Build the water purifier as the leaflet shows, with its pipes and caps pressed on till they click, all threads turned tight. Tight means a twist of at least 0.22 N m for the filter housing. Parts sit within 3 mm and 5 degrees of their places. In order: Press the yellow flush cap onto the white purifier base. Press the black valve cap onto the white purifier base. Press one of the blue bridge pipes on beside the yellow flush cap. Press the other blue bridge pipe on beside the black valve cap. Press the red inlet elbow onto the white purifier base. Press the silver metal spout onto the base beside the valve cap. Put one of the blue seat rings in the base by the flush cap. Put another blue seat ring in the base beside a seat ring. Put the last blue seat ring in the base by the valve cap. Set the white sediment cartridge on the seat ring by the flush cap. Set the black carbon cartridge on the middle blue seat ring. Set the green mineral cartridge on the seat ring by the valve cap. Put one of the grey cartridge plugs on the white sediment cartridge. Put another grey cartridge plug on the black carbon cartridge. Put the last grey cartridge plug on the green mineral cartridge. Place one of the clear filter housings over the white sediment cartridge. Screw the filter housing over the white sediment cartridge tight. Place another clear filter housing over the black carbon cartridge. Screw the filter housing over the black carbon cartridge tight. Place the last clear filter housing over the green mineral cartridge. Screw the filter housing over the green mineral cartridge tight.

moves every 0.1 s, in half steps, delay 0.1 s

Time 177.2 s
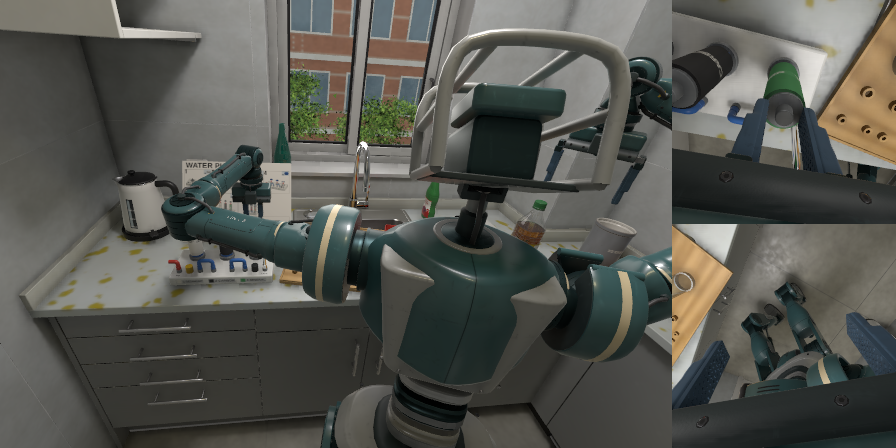C530 R629560397500600501573501432110e671539345 L441631470500600500599500512029e425586397

L510458503500494500540
L534456513500484500540
L556466523500472500533
Re500500500 L567478529500466500500e521494549
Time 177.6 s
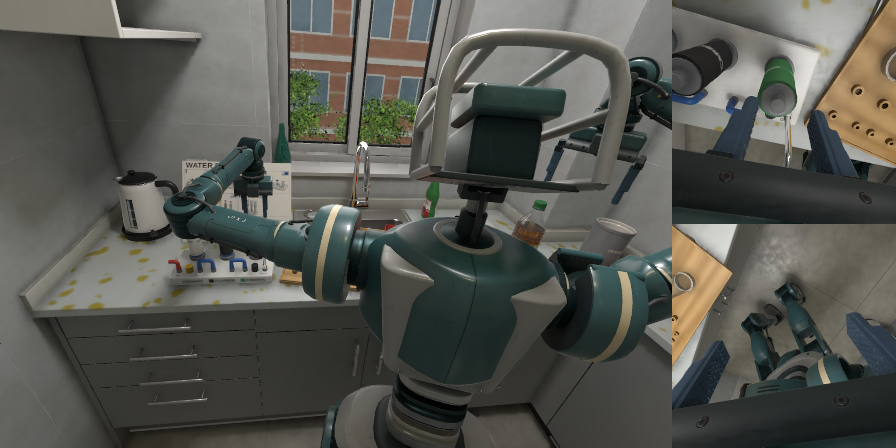C530 R629560397500600501573501432110e671539345 L446624471501600500598499520056e427586403

L570488531500466500500
L570494531500466500500
L571500529500466500500
L571502529500464500500
